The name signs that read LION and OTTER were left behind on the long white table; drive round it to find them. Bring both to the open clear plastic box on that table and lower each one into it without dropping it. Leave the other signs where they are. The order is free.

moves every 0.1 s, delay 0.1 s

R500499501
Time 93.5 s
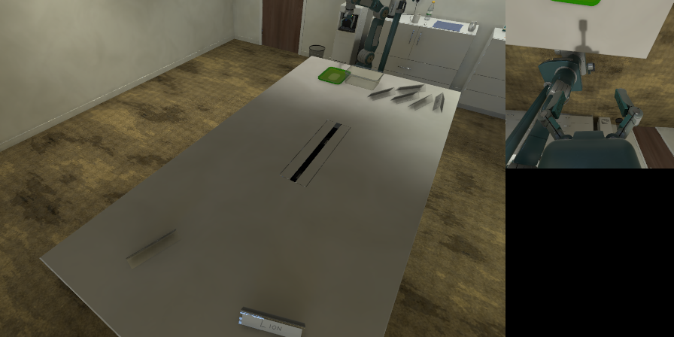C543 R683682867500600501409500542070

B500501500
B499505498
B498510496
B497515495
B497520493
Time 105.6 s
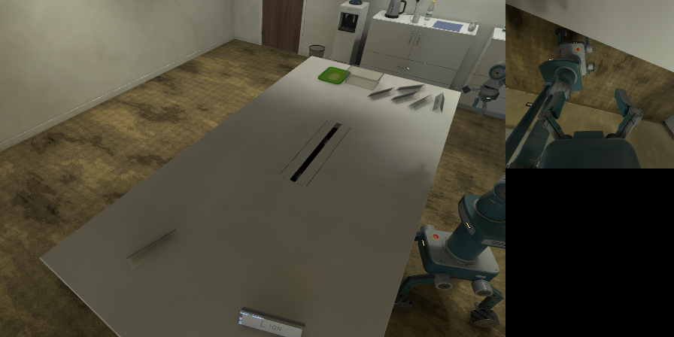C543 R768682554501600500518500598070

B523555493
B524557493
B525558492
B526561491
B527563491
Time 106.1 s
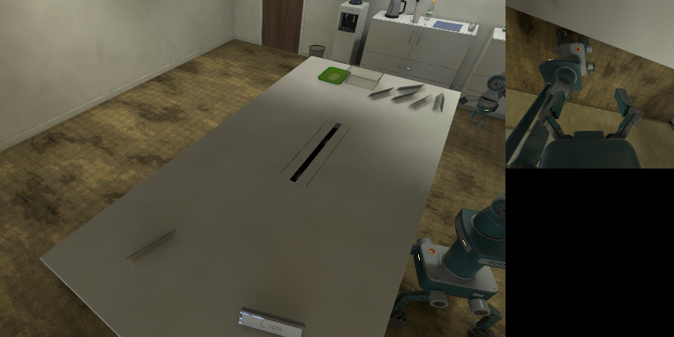C543 R750682525501600500521500598070

B527565492
B527565492
B528566491
B529567491
B529568491
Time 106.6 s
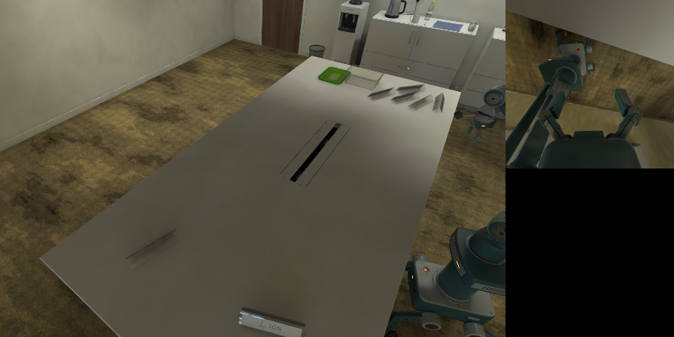C543 R729682495501600500524500597070

B529568491
B529569491
B530569491
B530569491
B529568491
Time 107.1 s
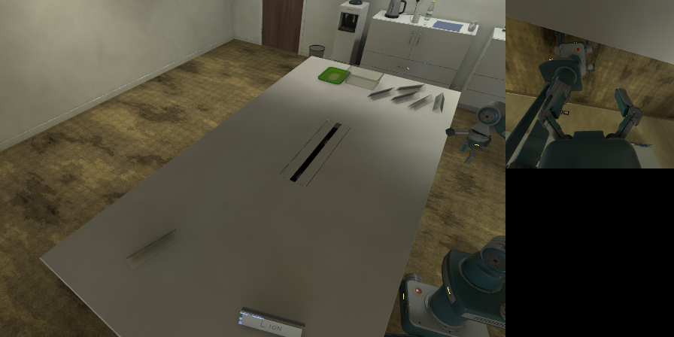C543 R706682465501600500528500596070

B528568490
B528566491
B528566491
B528565491
B527564491
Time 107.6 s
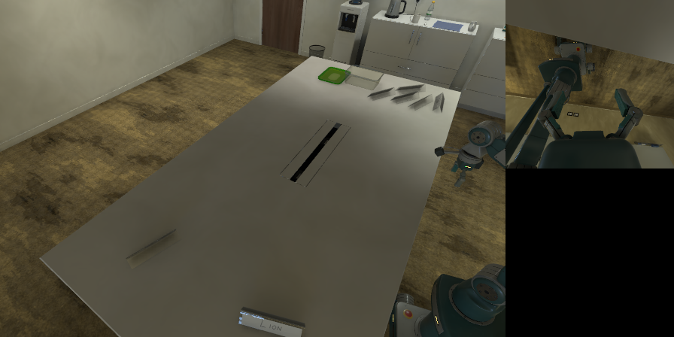C543 R685682438501600500531500595070

B526562492
B525560492
B525558492
B524556493
B523553493
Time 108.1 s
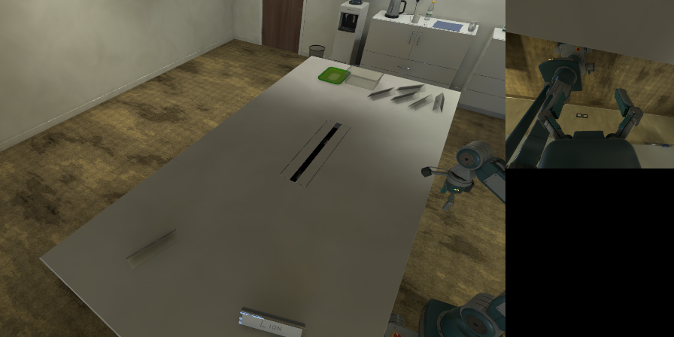C543 R660682409501600500534500594070

B522551493
B520549494
B519546494
B518543494
B517540495
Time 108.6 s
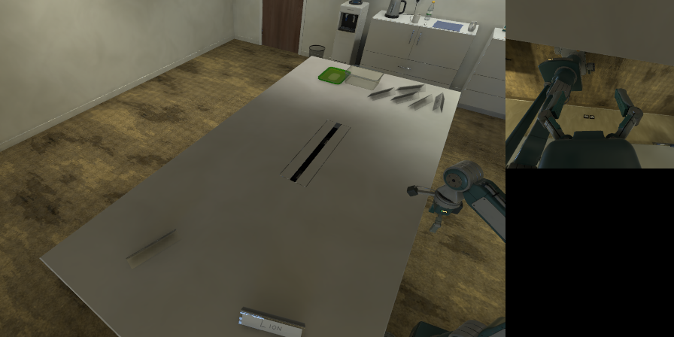C543 R641682388501600500536500593070

B515537495
B514533495
B513530496
B511526497
B510523497
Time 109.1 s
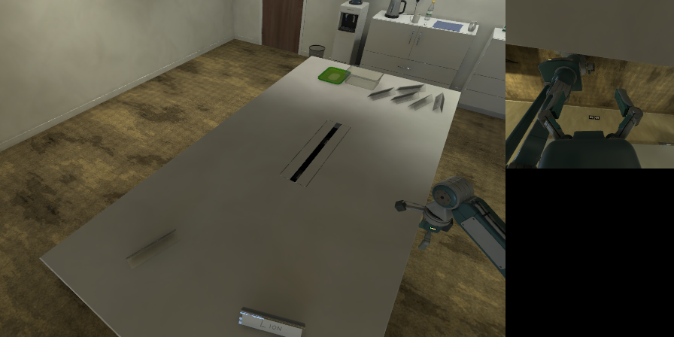C543 R627682373501600500538500592070

B508520497
B507516498
B505512499
B503508499
B501504499
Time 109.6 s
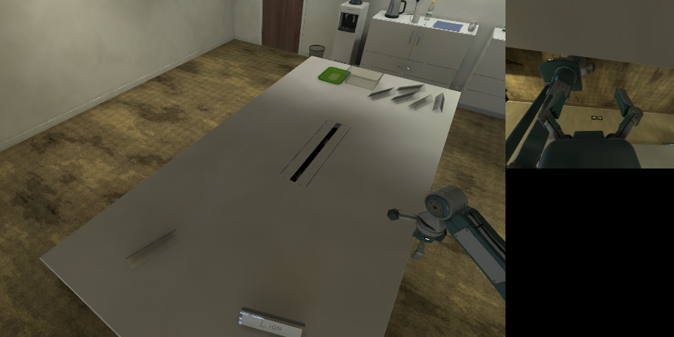C543 R619682366501600500539500592070

hold
hold
hold
hold
hold
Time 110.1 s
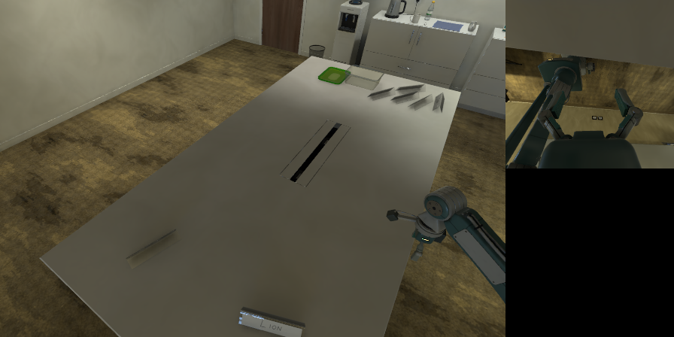C543 R619682366501600500539500592070

R493504498
R483510495500499500500
R472516492
R464521490500498500500
R458524488
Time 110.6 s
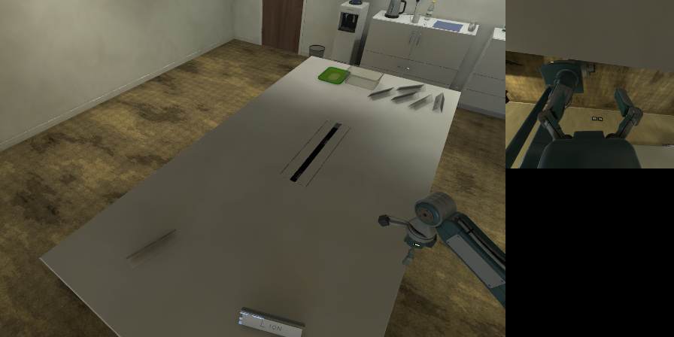C543 R612687363501600500538500592070

R456525487500498501500
R455526487500497501500
R455526487
R454526487499498501500
R455526487500498501500
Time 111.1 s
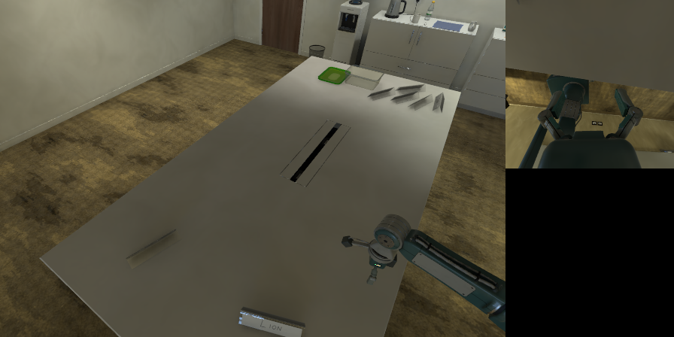C543 R587702356501600500534499594070

R455526487500498501500
R455526487500498501500
R455526487500498501500
R455526487500497501500
R454525488
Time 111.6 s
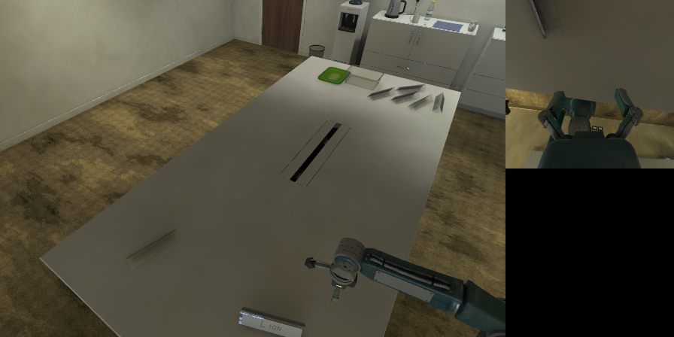C543 R564716349501600500531499595070

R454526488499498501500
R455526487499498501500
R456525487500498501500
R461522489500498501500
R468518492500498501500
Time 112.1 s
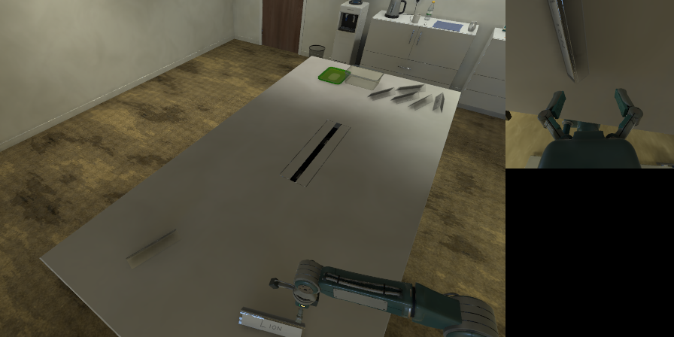C543 R539731341501600500527500596070

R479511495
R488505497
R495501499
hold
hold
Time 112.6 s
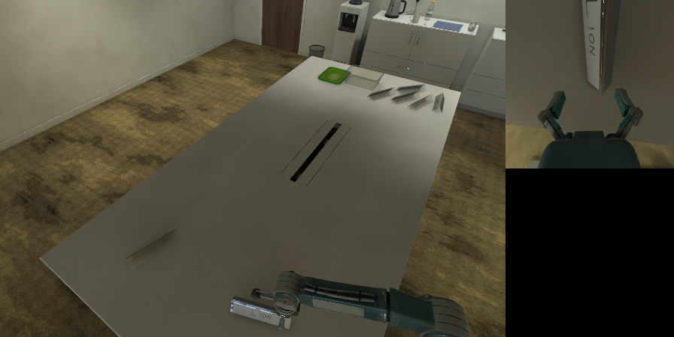C543 R525739337500600500525500597070

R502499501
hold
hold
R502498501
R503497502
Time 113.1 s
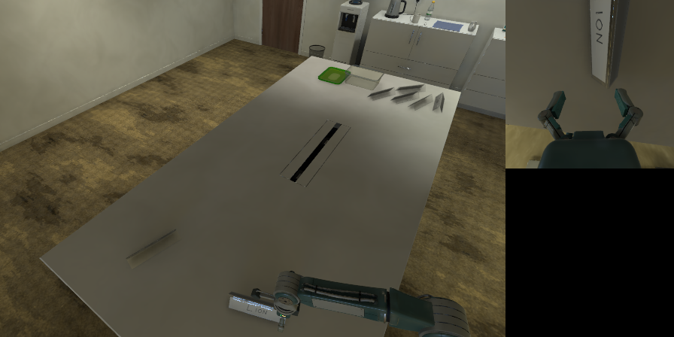C543 R526739337500600500525500597070

hold
hold
R501498501
R497498505
R492499511
R486500517
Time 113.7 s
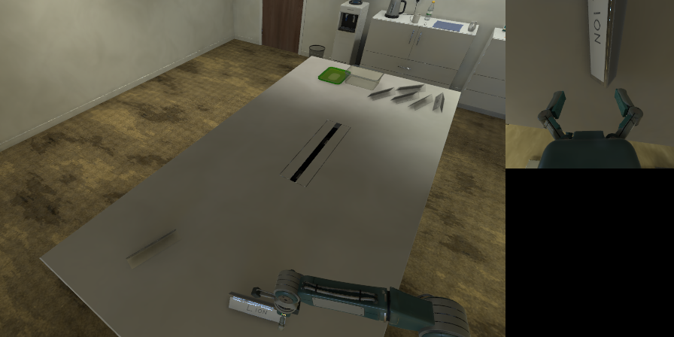C543 R525738338500600500525500597070

R482500520
R483500519
R486500517
R491500512
R495499507
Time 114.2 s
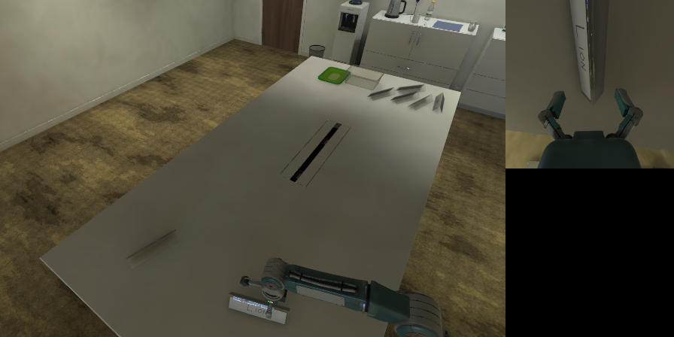C543 R516739347500600500525500597070

R498498503
hold
hold
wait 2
R493503502
R484510504
